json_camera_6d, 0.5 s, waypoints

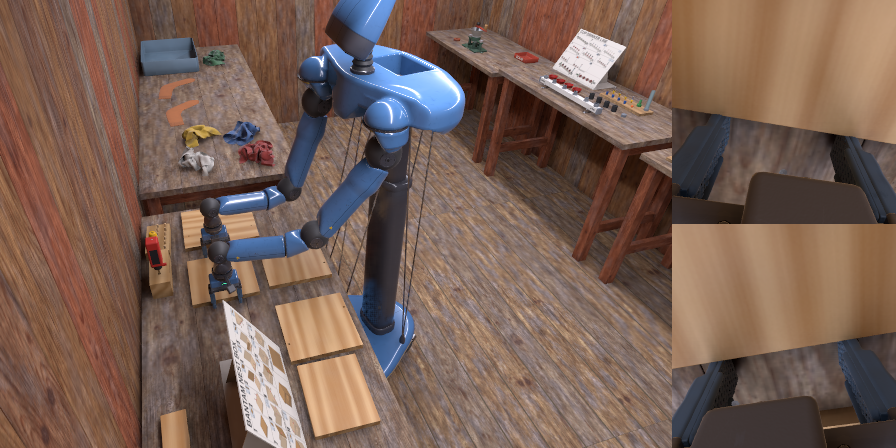R -470 119 1983, -2 80 60, -95 17 -26, 80. L -387 274 1776, -1 81 59, 95 -17 26, 80. Base. Camera 1300, 2 -80 -60
{"right": {"position": [-0.470, 0.119, 1.983], "rotation": [0.308, 0.577, -0.757, -0.951, 0.171, -0.256], "gripper": 0.080}, "left": {"position": [-0.387, 0.274, 1.776], "rotation": [-0.309, -0.566, 0.764, 0.951, -0.173, 0.256], "gripper": 0.080}, "base": [0.000, 0.000, 0.000]}

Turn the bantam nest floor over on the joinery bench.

{"right": {"position": [-0.467, 0.123, 1.977], "rotation": [0.309, 0.571, -0.761, -0.951, 0.170, -0.258], "gripper": 0.080}, "left": {"position": [-0.389, 0.269, 1.781], "rotation": [-0.308, -0.572, 0.760, 0.951, -0.171, 0.257], "gripper": 0.080}, "base": [0.000, 0.000, 0.000]}
